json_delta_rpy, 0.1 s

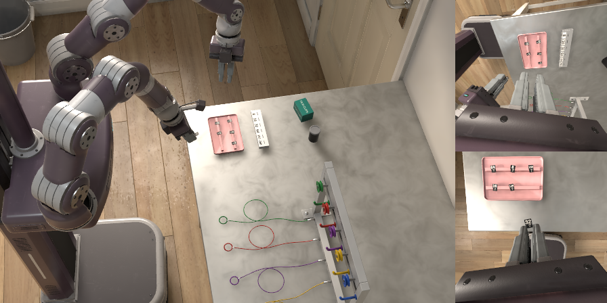R 358 134 90, 34 6 -94, 27 -96 4, 9. L 472 251 216, -6 -27 -96, 98 -21 -1, 14. Camera 382 -916 1695, 4 52 -85, 100 -7 1

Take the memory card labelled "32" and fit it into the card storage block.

{"right": {"position": {"x": 1.3, "y": 2.9, "z": 2.2}, "rotation": {"roll": 0.1, "pitch": -1.1, "yaw": 0.6}, "grip": 0.08}, "left": {"position": {"x": -2.0, "y": -2.6, "z": -2.2}, "rotation": {"roll": -1.4, "pitch": 3.1, "yaw": 2.1}}}
